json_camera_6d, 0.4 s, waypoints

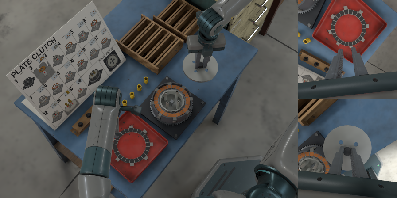R 200 -135 1444, 0 44 90, 99 -10 5, 20. L -120 113 1318, 0 44 90, 5 89 -44, 24. Camera 2140, 0 -44 -90
{"right": {"position": [0.200, -0.135, 1.444], "rotation": [-0.109, -0.891, 0.440, 0.994, -0.097, 0.050], "gripper": 0.020}, "left": {"position": [-0.120, 0.113, 1.318], "rotation": [0.999, -0.044, 0.022, 0.049, 0.895, -0.444], "gripper": 0.024}}

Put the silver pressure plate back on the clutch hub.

{"right": {"position": [0.121, -0.067, 1.378], "rotation": [-0.110, -0.892, 0.439, 0.994, -0.097, 0.052], "gripper": 0.000}, "left": {"position": [-0.121, 0.114, 1.318], "rotation": [0.999, -0.044, 0.021, 0.049, 0.895, -0.443], "gripper": 0.024}}
